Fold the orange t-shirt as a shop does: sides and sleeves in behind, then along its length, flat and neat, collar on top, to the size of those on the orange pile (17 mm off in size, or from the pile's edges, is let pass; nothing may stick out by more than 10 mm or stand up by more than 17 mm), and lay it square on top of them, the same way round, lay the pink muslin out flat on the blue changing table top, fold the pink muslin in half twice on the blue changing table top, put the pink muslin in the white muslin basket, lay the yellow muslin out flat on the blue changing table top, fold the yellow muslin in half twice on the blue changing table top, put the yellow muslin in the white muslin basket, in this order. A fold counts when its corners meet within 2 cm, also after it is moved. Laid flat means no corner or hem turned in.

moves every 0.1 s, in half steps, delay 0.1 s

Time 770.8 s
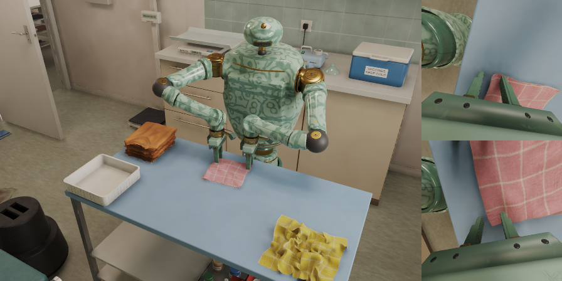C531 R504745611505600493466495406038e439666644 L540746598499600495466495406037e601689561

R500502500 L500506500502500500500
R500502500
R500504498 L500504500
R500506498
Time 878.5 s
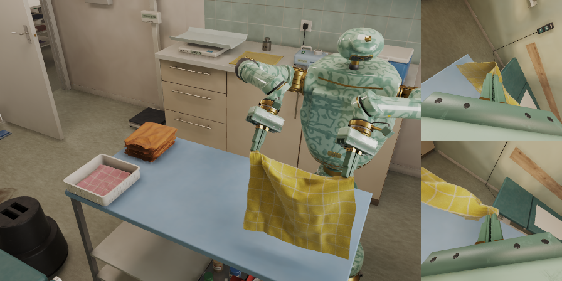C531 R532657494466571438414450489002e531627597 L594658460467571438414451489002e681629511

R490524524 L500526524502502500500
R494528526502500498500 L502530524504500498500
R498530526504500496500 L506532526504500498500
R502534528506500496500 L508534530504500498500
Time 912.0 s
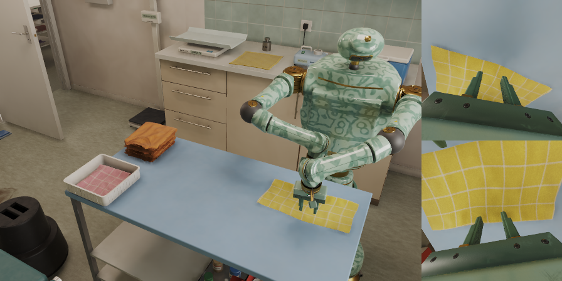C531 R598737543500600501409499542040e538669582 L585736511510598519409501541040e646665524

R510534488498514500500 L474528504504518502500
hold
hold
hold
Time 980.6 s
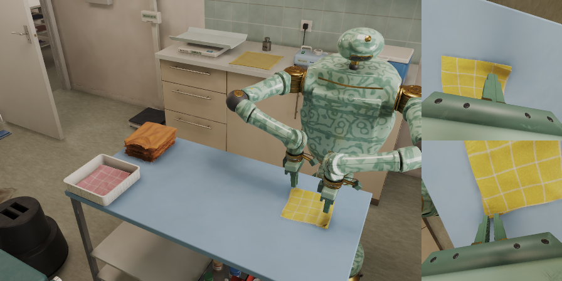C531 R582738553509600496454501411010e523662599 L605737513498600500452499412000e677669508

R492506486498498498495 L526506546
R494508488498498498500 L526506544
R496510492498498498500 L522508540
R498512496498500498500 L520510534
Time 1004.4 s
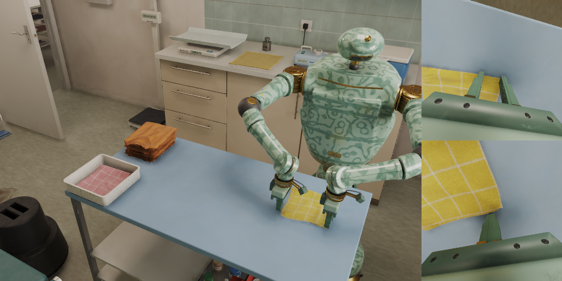C531 R563745525496600502453500412000e535664585 L607746506498600501452500412035e678675509

R506502508
R504504502
R502504500
R502502500
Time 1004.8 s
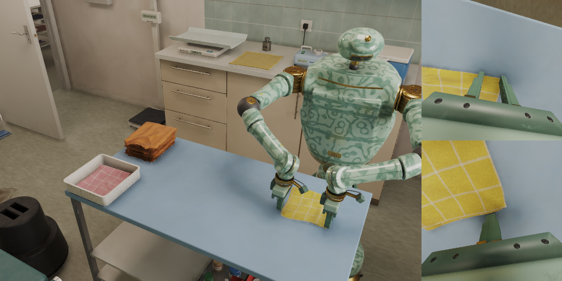C531 R564746527496600502452500412000e534664585 L607746506498600501452500412035e678675509

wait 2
R502500500
hold
R502500498
hold
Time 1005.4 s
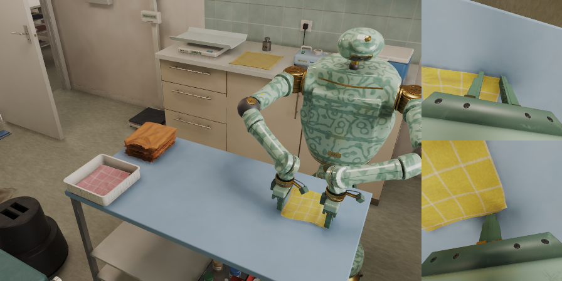C531 R564746527496600502452500412000e535664585 L607746506498600501452500412035e678675509

R502500500
hold
hold
hold
hold
R500502500
hold
R500504500
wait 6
R500502500
hold
R498502498
R498504496
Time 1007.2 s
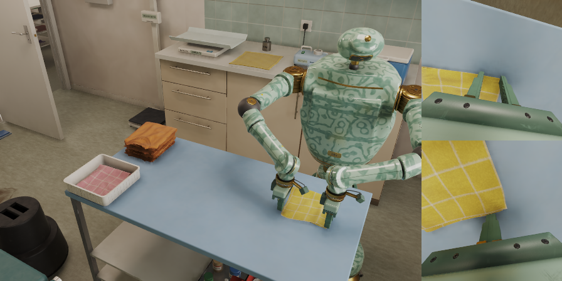C531 R564746526496600502452500412000e535664585 L607746506498600501452500412035e678675509

R498502494
R496502494
R496504494
hold
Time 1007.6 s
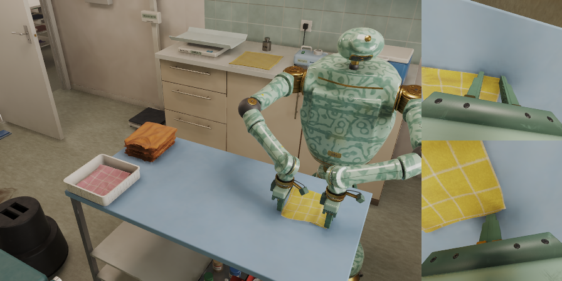C531 R564746525496600502452500412000e535664585 L607746506498600501452500412035e678675509

hold
R500502498
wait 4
R498502498
R496504496
R496504494
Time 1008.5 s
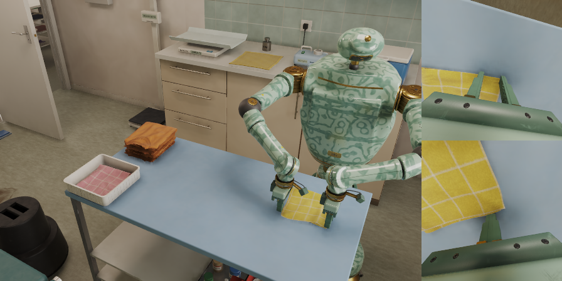C531 R564746525496600502452500412000e536664584 L607746506498600501452500412035e678675509

R496502494
R496504494
R496504494
hold
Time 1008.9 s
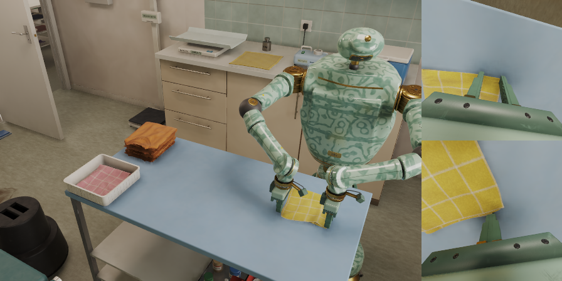C531 R563746524496600502452500412000e536665584 L607746506498600501452500412035e678675509

R498502498
hold
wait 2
R500498500
R500494500500500502510
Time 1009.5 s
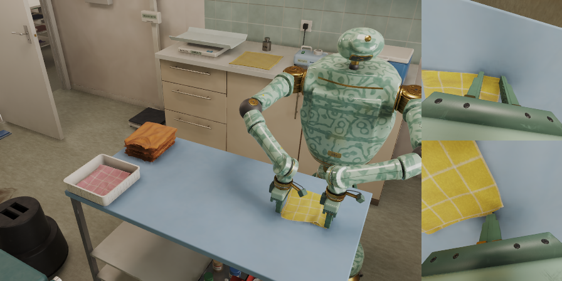C531 R562746523496600502452500412000e536665584 L607746506498600501452500412035e678675509

R498488504500500502506
R502482512500500500507
R512480532500498498500
R524482554500494498510
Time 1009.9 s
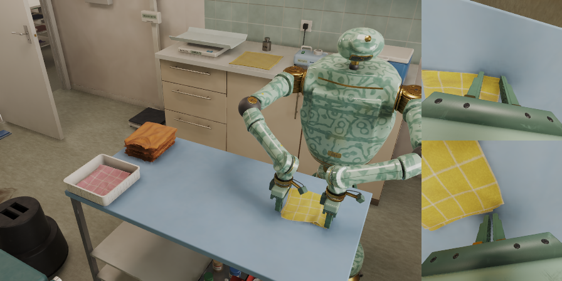C531 R563743525496600502453500412010e535663584 L607746506498600501452500412035e678675509

R532484566500494498500
R534488566500494498507
R534496566
R534500568502498498507
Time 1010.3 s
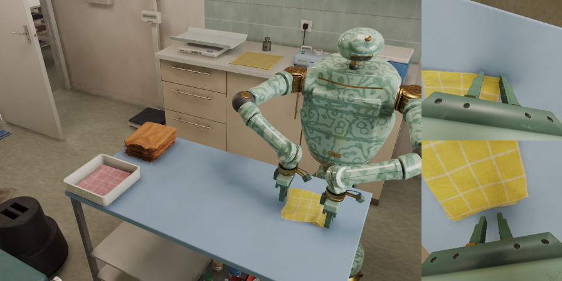C531 R570741540497600501457499410024e528660592 L607746506498600501452500412035e678675509

R534500566
R536502564502500500503
R536508562
R534514556
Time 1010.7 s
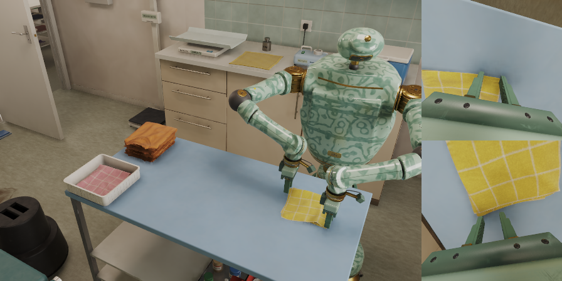C531 R576741552497600501457500410034e526660595 L607746506498600501452500412035e678675509

R522512534
R508508514
hold
hold
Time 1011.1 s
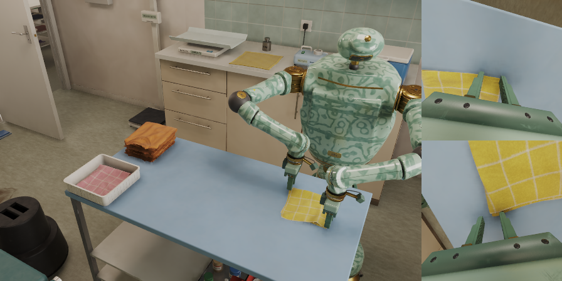C531 R580743558497600502457500410034e526662596 L607746506498600501452500412035e678675509

hold
R498502496504500498500
R498506494506500498500
R498508496504498498500
R500508500
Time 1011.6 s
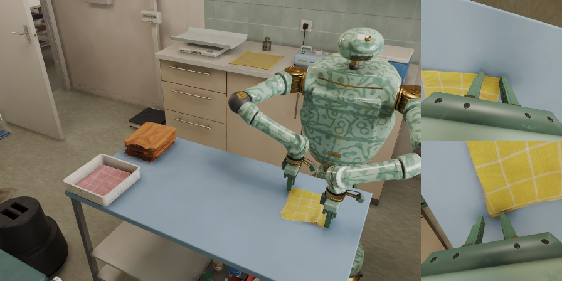C531 R580744557498600504457503410034e526663595 L607746506498600501452500412035e678675509

R500506502
hold
R500502500
hold
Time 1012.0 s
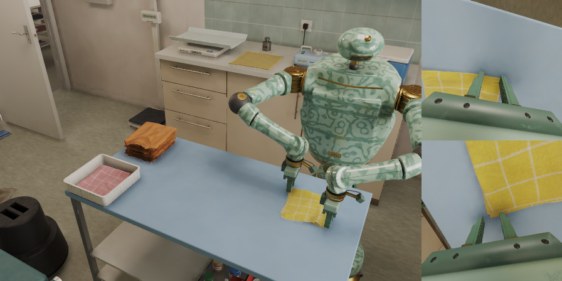C531 R579745558499600505458504410034e526663595 L607746506498600501452500412035e678675509

R502500500
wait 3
R500502500
hold
R500502500
hold
hold
R500504502
hold
hold
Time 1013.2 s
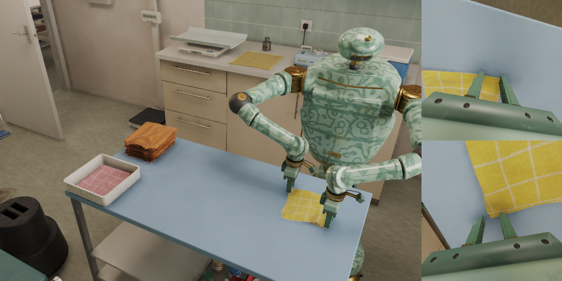C531 R579745557499600504458503410034e526663595 L607746506498600501452500412035e678675509

R500502500
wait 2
R502504502
hold
R504502504
R506502506
R506502508
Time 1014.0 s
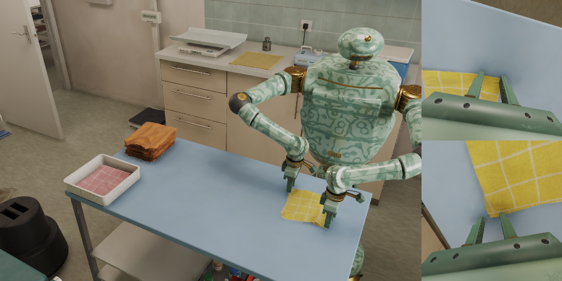C531 R580745558499600504457503410034e526663595 L607746506498600501452500412035e678675509

R506502508
R506504508
R508504510
R508502510
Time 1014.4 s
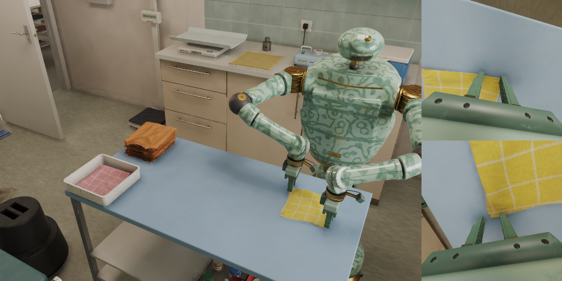C531 R581745559499600504457503410034e526664595 L607746506498600501452500412035e678675509

R508502508
R506504506
hold
R502502504
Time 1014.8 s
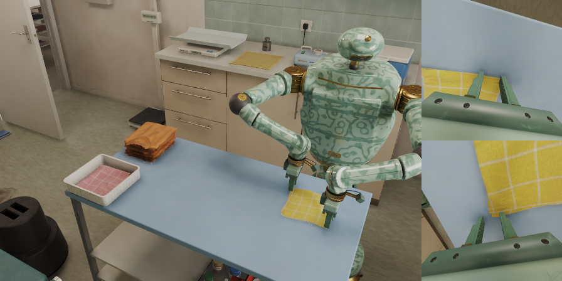C531 R582745560498600504457503410034e526664595 L607746506498600501452500412035e678675509

hold
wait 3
R502502504
R502502506
R502502508
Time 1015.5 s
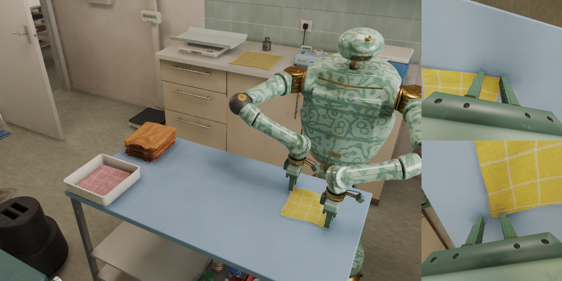C531 R582745560499600504458503410034e526664595 L607746506498600501452500412035e678675509

R504502508
R504502508
R504502508
R504502508
